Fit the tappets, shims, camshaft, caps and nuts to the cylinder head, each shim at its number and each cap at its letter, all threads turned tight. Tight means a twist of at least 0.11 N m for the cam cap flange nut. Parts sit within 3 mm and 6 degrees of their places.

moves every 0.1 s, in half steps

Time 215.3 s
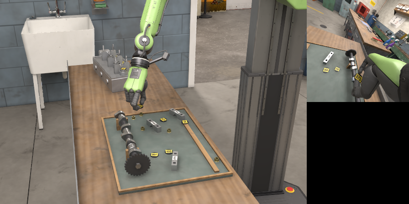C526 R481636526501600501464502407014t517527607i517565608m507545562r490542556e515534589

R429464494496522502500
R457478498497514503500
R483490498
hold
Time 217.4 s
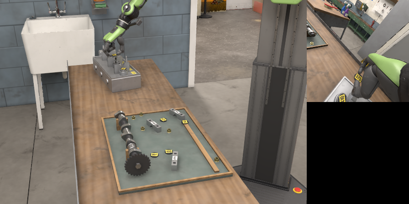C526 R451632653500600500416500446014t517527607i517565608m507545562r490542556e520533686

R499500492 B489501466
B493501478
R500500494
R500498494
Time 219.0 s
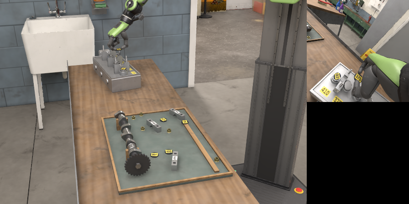C526 R454631672504600498412502452014t517527607i517565608m507545562r490542556e524532696

hold
hold
hold
R502508501e500510500
R502524501e500524500
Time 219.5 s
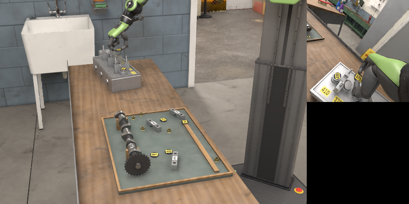C526 R454632673504600498412502452014t517527607i517565608m507545562r490542556e524533697

R500540500e502538501
R498552499e502546501
R498558499e502548504
R498552499e502546501
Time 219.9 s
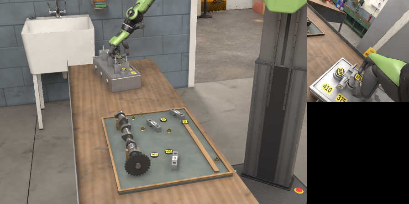C526 R455643673503600499412502453014t517527607i517565608m507545562r490542556e524542697

R498546499e500544500
R496538499e498542496
R497524500e498528496
hold
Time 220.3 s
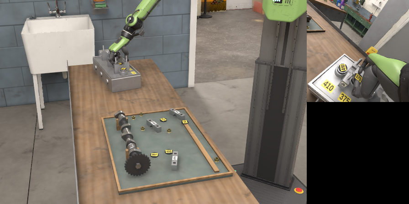C526 R454650673504600498412503452014t517527607i517565608m507545562r490542556e524551697

R501498498
hold
hold
hold
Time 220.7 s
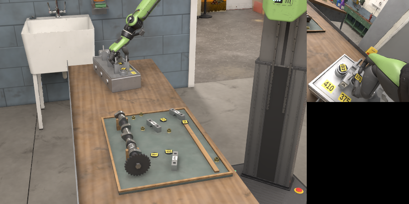C526 R454650672504600498412502452014t517527607i517565608m507545562r490542556e524551697

R500504500502500501500
R502506501502500504500
R503506500502502504500
R501506498502504504500
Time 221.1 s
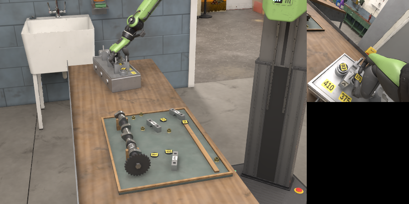C526 R454651673502600499412501453014t517527607i517565608m507545562r490542556e525551697

hold
Rt499505498i501494498
Rt500502499i501498499
Rt500499500i500501500
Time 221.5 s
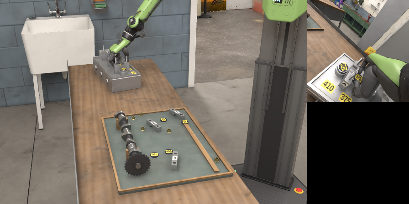C526 R454651672500600500411500454014t517527607i518565608m507545562r490542556e524551697

Rt500497500i499502500
Rt500496500i499504500
Rt500496500i499506500m500499503r500499503
Rt500498499m500499506r500499505
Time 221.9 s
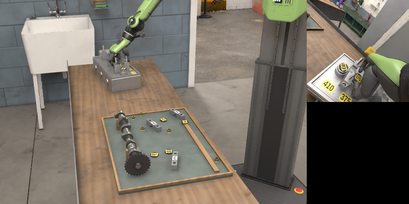C526 R454651672500600500411500454020t517522607i517570608m507544564r490542557e524551697

Ri500503499r500499506
Rm500500506r500499506
Rm500500506r500499505
Rm500500505r500499504
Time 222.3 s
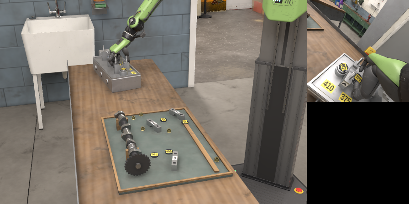C526 R454651672500600500411500454021t517522606i517572607m507544571r490541564e524551697

Rm500500504
hold
hold
R503490500e502490501
R503474500e502476501
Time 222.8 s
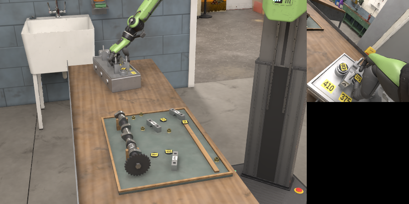C526 R454650672500600500411500454021t517522606i517572607m507544574r490540566e524550697

R503458500e500460500
R503446500e498454499
R503442500e498452496
R502444501e498454499
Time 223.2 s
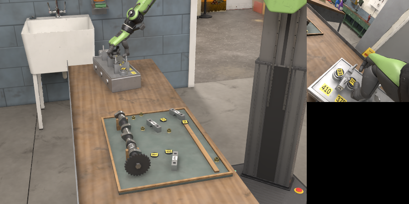C526 R454640672501600500412501453021t517522606i517572607m507544574r490540566e524541697

R504450501e500456500
R506460500e502458504
R506476500e502474504
hold
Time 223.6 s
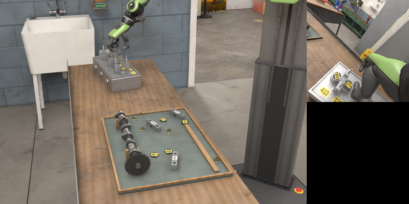C526 R455632672500600500411500454021t517522606i517572607m507544574r490540566e525532697

hold
hold
hold
hold
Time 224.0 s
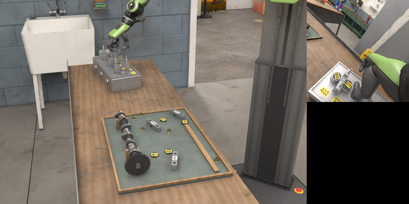C526 R454633672500600500411500454021t517522606i517572607m507544574r490540566e525533697

B502500506
B506500519
R498500496 B512500535
R498500490 B518501547
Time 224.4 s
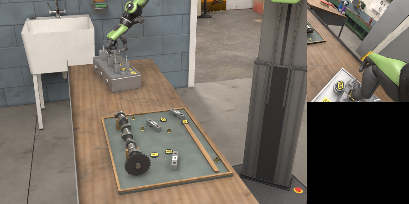C526 R453632659500600499414500448021t517522606i517572607m507544574r490540566e521533687

B522501555
R501500490 B523501559
B523501560
B522501558
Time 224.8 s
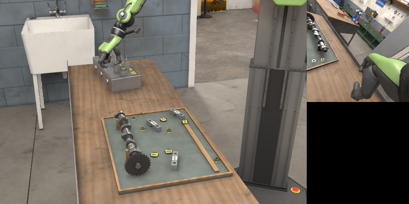C526 R451633610500600500426501432021t517522606i517572607m507544574r490540566e512532653

B520500551
B515500540
R500500503 B510500527
R499500507 B504500513
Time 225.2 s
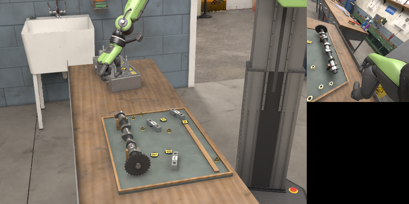C526 R455633579500600501435501424021t517522606i517572607m507544574r490540566e510532629

R498498511
R499498510
hold
hold
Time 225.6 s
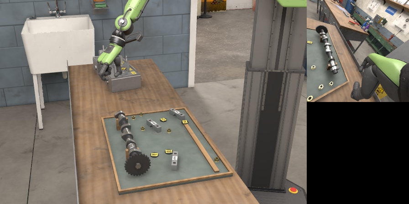C526 R454633580501600500436500424021t517522606i517572607m507544574r490540566e510533629

hold
hold
hold
hold
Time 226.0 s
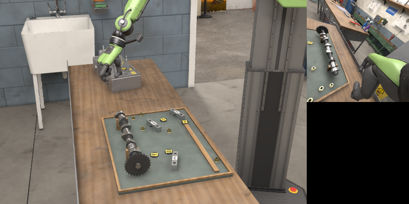C526 R455633579501600500436500423021t517522606i517572607m507544574r490540566e510533629

hold
hold
R523508491503486500500t500498500i500502500
R546514487505474497500
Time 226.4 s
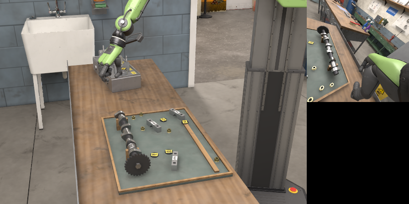C526 R456633578501600501439501421021t517522606i517572607m507544574r490540566e510533629

R557518486505468497500
R557516486505468497500
R558514484503468497500
R557512486503466497500
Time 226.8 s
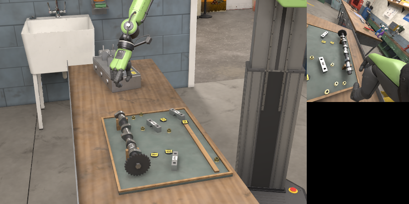C526 R468637575502600505459505409024t517520606i517574607m507544574r490540566e510533629

R559512487503466497500
R556510487501468498500
R557508489500468497500
R557506489500468497500
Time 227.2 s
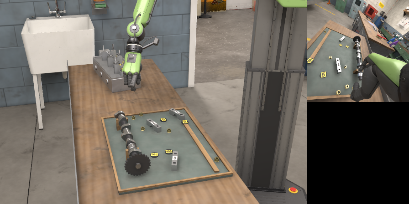C526 R480639573502600506482507402024t517520606i517574607m507544574r490540566e510533629

R557504489498468499500
R557504489498466499500
R557502489496466499500
R556500490496468499500
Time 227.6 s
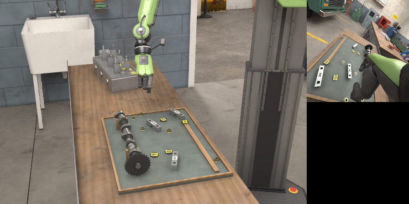C526 R492640570501600505507505400024t517520606i517574607m507544574r490540566e510533629

R558500491494468498500
R555498492493470499500
R545498494494476498500
R532498496496482499500
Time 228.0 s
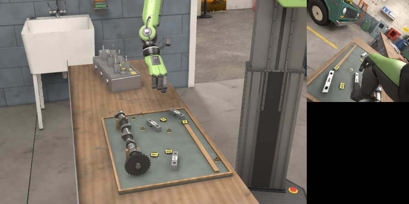C526 R503640569501600501528501404024t517520606i517574607m507544574r490540566e510533629

R517498499497490500500
hold
hold
hold
R500504500
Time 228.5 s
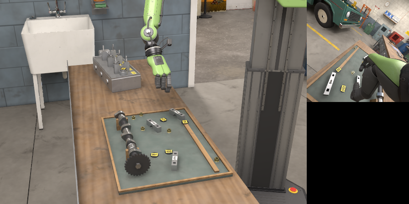C526 R506640568501600500532500405024t517520606i517574607m507544574r490540566e510533629

R500514500e500514497
R500530500e500528497
R500544500e500540500
R500556500e500548503
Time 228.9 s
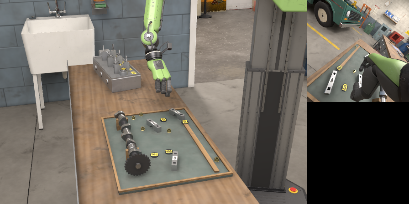C526 R506646569501600500532500405024t517520606i517574607m507544574r490540566e510539629

R501558498e500548503
R500554497e502546501
R498552496e500544500
R498550496e498544499
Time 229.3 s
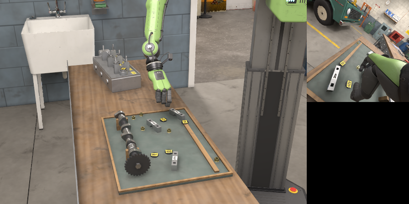C526 R506656569500600500531500405024t517520606i517574607m507544574r490540566e510549630

R498552496e500544500
R498548496e500542497
R498538496e499540492
R500522497e498522493
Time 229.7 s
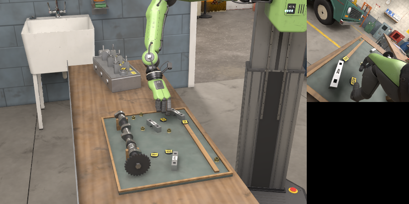C526 R506666568501600500532500405024t517520606i517574607m507544574r490540566e510559629

hold
hold
R502498501
hold
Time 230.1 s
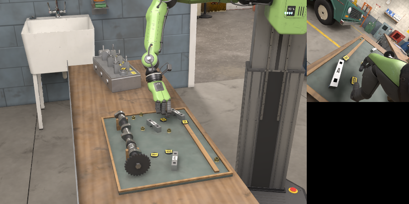C526 R506666568501600500532500405024t517520606i517574607m507544574r490540566e510560629

hold
R500504500
R500514500e500512497
R502520501e500520497
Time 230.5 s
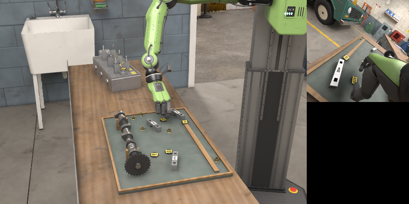C526 R506668568501600500532500405024t517520606i517574607m507544574r490540566e510561629

R500516500e500514497
hold
hold
hold
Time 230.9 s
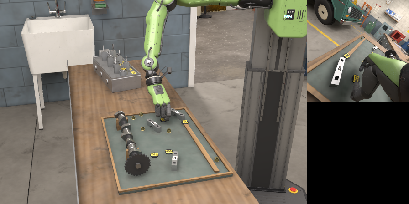C526 R505670568501600500532500405024t517520606i517574607m507544574r490540566e510563629

hold
hold
R502504501500508500500
R502508501502516501500
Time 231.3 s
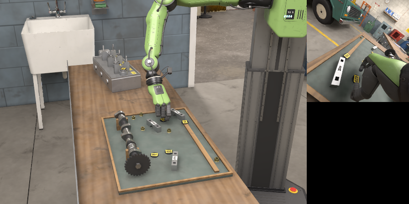C526 R506670568501600500528500404024t517520606i517574607m507544574r490540566e510563630

R502510501502520501500
R502510501499520502500
R502510501499518502500
R500508500500518500500
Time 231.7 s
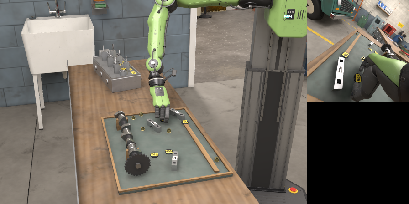C526 R506672569500600500515500401024t517520606i517574607m507544574r490540566e511565633

R500506500500518500500
R500506500499516502500
hold
hold
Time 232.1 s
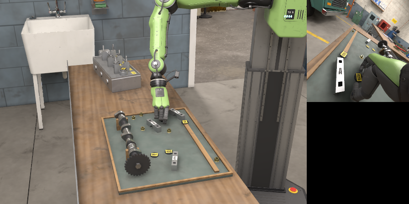C526 R506673569500600500506500400024t517520606i517574607m507544574r490540566e511567635

hold
Rt500505500i500495500
hold
Ri500495500
Rt500502500i500495500
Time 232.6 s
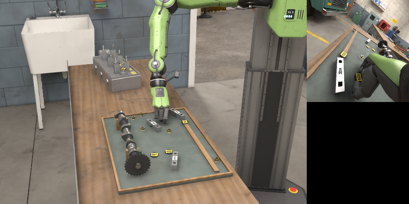C526 R506673569500600500506500400018t517524606i517569607m507544574r490540566e511567635

Rt500502500i500495500
Ri501495500
Rt501503500i501495500
Rt500499500i500499500
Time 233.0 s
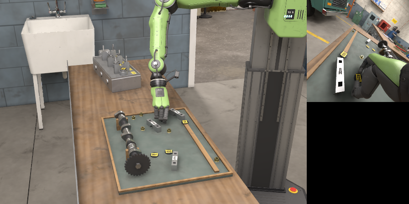C526 R506673569500600500506500400014t517526607i518565608m507544574r490540566e511567635

Rt500502499i500497499m500500498r500500499
Rt500505497i500495497m500500497r500500497
Rt501506497i501495497m500500497
Rm500500497r500500497
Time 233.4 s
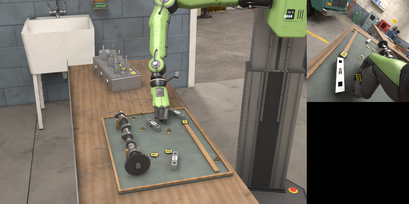C526 R506673569500600500506500400013t517527607i517565608m507544572r490540563e511567635

Rm500500497r500500497
Rt499504498m500500497
Rm500500497r500500497
R501496498
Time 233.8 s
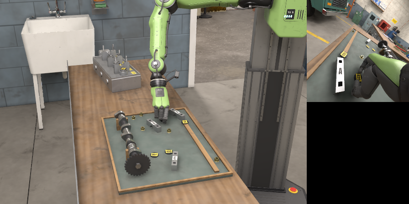C526 R506673569500600500506500400013t517527607i518566608m507544568r490540560e511567635

R500486500m500500497r500501497e500484497
R500470500e500468497
R502454501m500500497r500501498e500454494
R503442503e498446490
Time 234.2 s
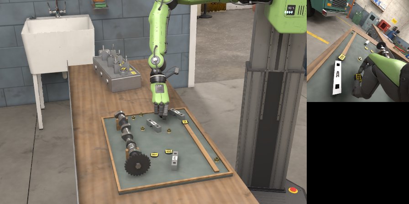C526 R505668568500600500506500400013t517527607i518566608m507544565r490541557e511561634

R503442503m500501498r500501499e498446490
R502444504e500450494
R502448504499502502500e500454497
R500448506r499501499e498454499
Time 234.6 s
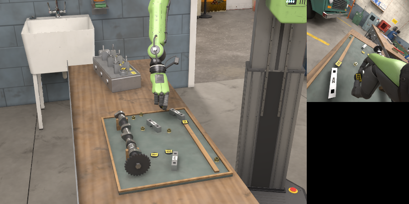C526 R506657568501600501506501400014t517527607i518566608m507545563r490542557e511550634

R502448504e500454500
R502450504e502456501
R502462504e502464507
R502478504e502480507
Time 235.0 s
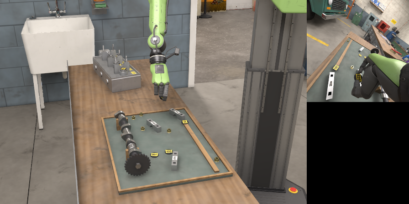C526 R506648568500600500506500400014t517527607i518566608m507545563r489543556e511541634

hold
hold
hold
hold
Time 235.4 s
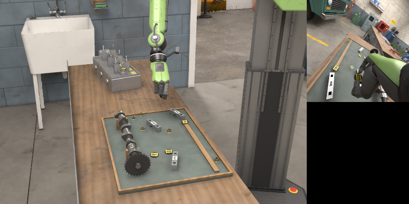C526 R506647569500600500506500400014t517527607i518566608m507545563r489543556e511541635

hold
R492500501500502503500
R459500502501510508500
R405496503501520520500
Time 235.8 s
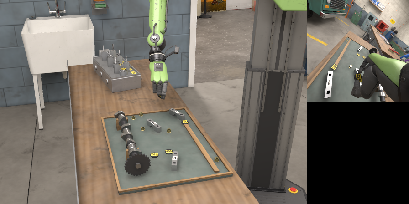C526 R504647569499600500504500400014t517527607i518566608m507545563r489543556e511541635

R350484506501532533500
R312460510503542542500
R312438510508544543500
R346432505510536538500
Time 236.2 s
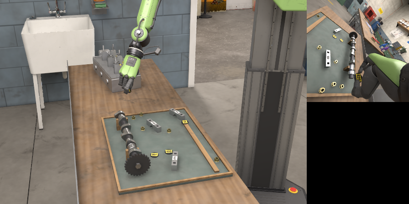C526 R466640571472596507476500403014t517527607i518566608m507545563r489543556e510537630

R399448498508522525500
R449468498504512514500
R482488500
hold
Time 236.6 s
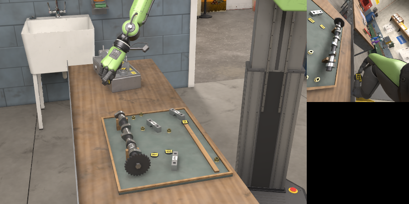C526 R451632571463592514465500406014t517527607i518566608m507545563r489543556e509533623

hold
hold
B500500499
B500500492
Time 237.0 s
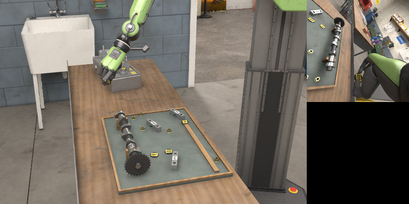C526 R451632571462592514465500406014t517527607i518566608m507545563r489543556e509533623

B499500479
R499500504 B497500463
B496500449
R499498507 B496500439
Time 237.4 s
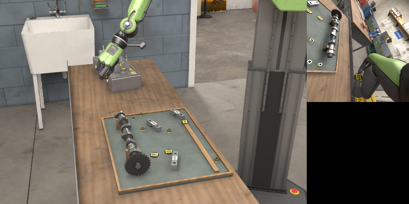C526 R446632590464591518456500410014t517527607i518566608m507545563r489543556e509533636

B496500431
R502498501 B496500427
B496500425
R502500501 B495500426
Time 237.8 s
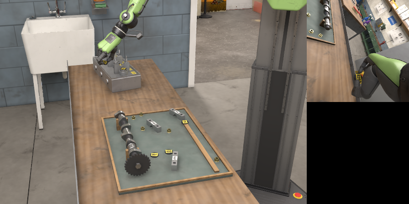C526 R442632634468592525438500421014t517527607i518566608m507545563r489543556e513533666

B495500429
B496500436
R501498498 B497500445
R500498494 B497500457
